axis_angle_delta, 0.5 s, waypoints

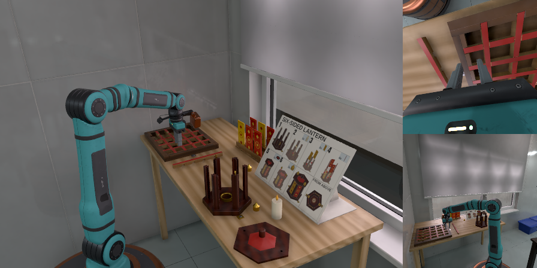R 587 260 79, -1 0 -100, 15 99 0, 33. Base. Camera -173 -1218 833, 48 78 -40, 84 -54 -6

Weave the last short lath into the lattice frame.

position: -2.3 -11.2 1.6; rotation: -0.21 -0.98 0.01 0.5
base: 0.0 0.0 0.0
